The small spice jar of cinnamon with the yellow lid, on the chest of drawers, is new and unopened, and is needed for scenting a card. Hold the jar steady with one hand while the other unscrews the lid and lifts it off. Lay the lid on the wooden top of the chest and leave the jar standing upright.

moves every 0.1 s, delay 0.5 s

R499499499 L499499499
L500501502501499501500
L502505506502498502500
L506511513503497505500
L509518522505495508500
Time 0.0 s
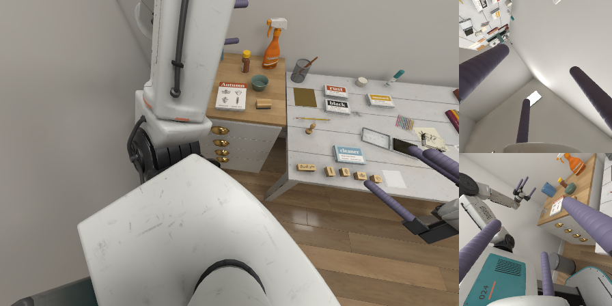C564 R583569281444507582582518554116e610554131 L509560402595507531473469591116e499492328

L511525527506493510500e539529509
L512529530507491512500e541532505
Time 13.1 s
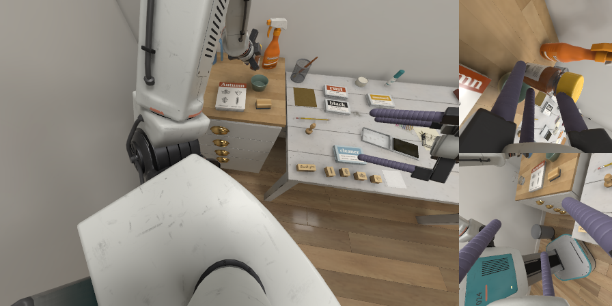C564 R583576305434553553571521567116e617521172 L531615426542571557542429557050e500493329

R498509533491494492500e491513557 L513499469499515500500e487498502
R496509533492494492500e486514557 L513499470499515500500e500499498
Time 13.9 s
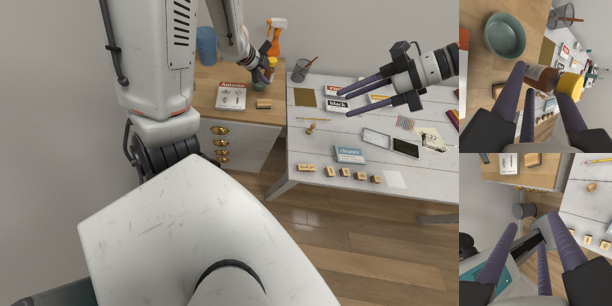C564 R583585335444581517562527574062e608518224 L543613399563571531564430531050e485487326

R476506514500495482500 L517501461499519500500
R480504509502496482500 L517501461500519500500
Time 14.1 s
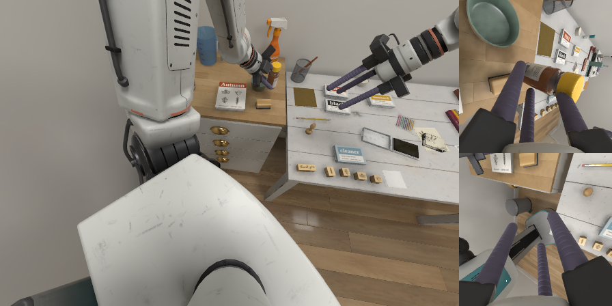C564 R580587343450586509560528575062e603523237 L546614392566571524567430524050e485486325

R486503505502497483500 L515501464500517500500
R490501503502497485500 L514501468500515499500
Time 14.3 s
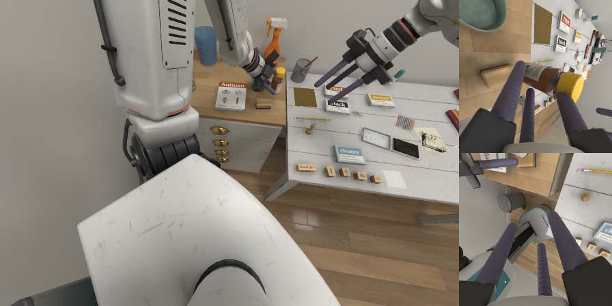C564 R574590350458591501559526577062e597528248 L550614384569571515569429514050e483486325

R494500501502498488500e486494503 L511500476500512499500e503504506
R496500500502499492500e494499502 L506499485500507500500e502503504
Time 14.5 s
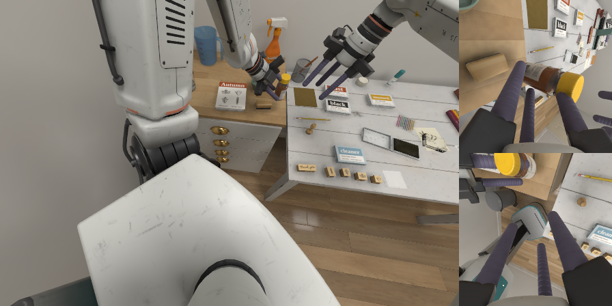C564 R568592355471596497558520579062e589529256 L554615376570571504571430505050e483486325

Re498501502 L503498491500504500500
hold
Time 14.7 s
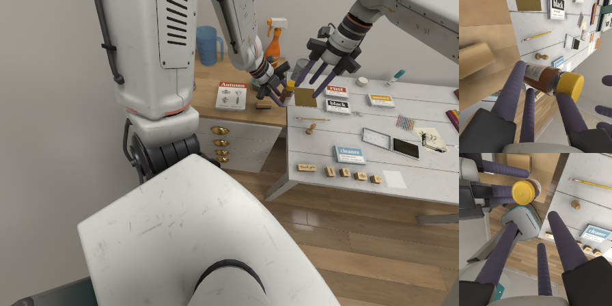C564 R565593357484599498558511581062e582526259 L558616367570571494571430494050e484487326

hold
hold
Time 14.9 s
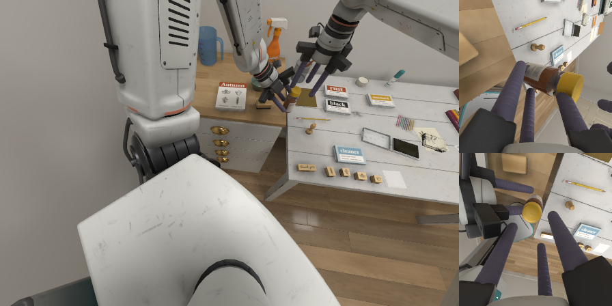C564 R563593358495600499557504582062e576523260 L560616361569571487570429487050e486487326

hold
hold
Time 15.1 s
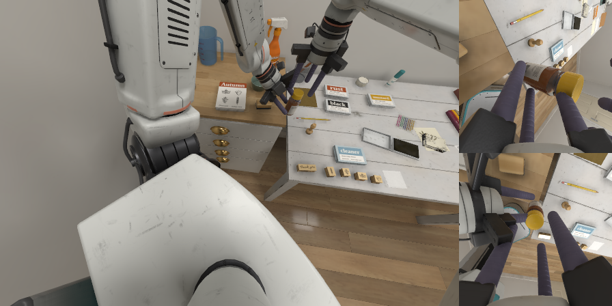C564 R562593358500600500557500582062e575522260 L562616359569571484569430484050e486487326

hold
R499498497
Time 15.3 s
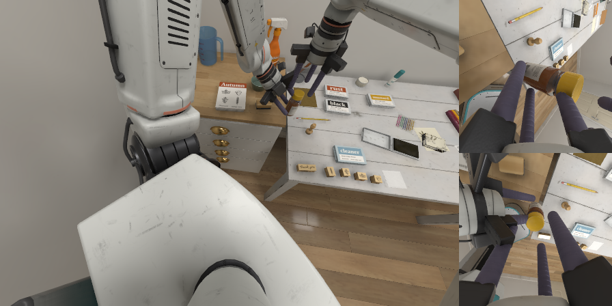C564 R562593358500600500557500582062e575522260 L562616358568571483569430483050e486487326

hold
R499498497
hold
R500499498
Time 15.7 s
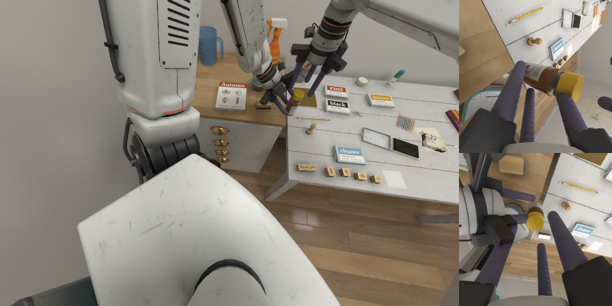C564 R562593358500600500557500582062e575522260 L562616358569571483569429483050e486488327

hold
hold
